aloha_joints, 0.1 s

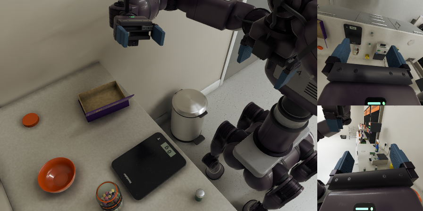R joints 48 85 -18 102 4 49 -95, 594 -296 422, 18 96 20, 94 -23 26, 94. L joints 123 42 -56 100 121 -109 95, 458 -23 442, 0 0 -100, 0 100 0, 94. Torso joints 206. Camera 898 163 841, -38 -48 -79, -79 61 0
[2.150, 0.732, -0.976, 1.740, 2.108, -1.899, 1.653, 1.00, 0.842, 1.490, -0.314, 1.785, 0.073, 0.862, -1.655, 1.00, 0.206]

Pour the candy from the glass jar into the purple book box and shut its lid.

[2.150, 0.732, -0.976, 1.741, 2.108, -1.899, 1.654, 1.00, 0.921, 1.487, -0.451, 1.791, 0.131, 0.817, -1.701, 1.00, 0.206]
